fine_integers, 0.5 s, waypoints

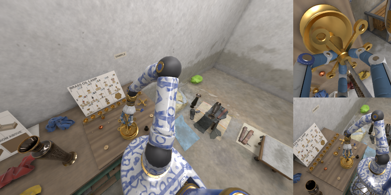R 370 5 151, -25 43 -87, -41 77 50, 24, tips 0 -18 145, 19 12 147, -16 11 147. Base. Camera 3 104 826, 53 -40 -75, -60 -80 0
37003,523,15129,7080,-28208,-7426,2415,0,-1825,14493,1877,1191,14743,-1633,1111,14668,0,0,0

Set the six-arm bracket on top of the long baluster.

36928,611,15038,7067,-28177,-7469,4538,0,-3211,14669,2582,1505,14643,-2660,1567,14608,-2,0,1
